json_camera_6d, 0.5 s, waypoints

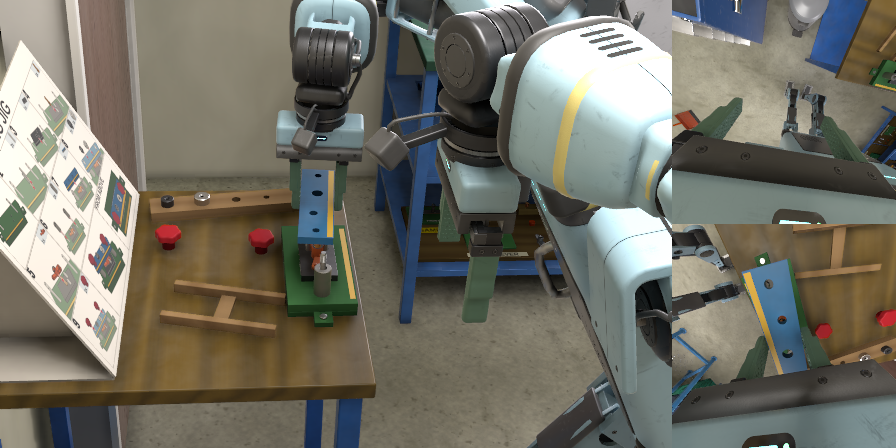R -25 -34 1392, -5 83 55, -100 -4 -2, 46. L 113 38 922, -5 83 56, -9 -56 82, 110. Base. Camera 876, 5 -83 -56
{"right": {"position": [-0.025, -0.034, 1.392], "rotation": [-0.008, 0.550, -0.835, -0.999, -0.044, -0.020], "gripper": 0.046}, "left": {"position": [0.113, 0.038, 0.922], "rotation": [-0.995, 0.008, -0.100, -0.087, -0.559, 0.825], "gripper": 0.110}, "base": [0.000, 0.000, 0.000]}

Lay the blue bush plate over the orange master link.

{"right": {"position": [-0.021, -0.021, 1.403], "rotation": [0.088, 0.556, -0.826, -0.995, 0.012, -0.098], "gripper": 0.036}, "left": {"position": [0.113, 0.040, 0.922], "rotation": [-0.995, 0.010, -0.099, -0.088, -0.558, 0.825], "gripper": 0.110}, "base": [0.000, 0.000, 0.000]}
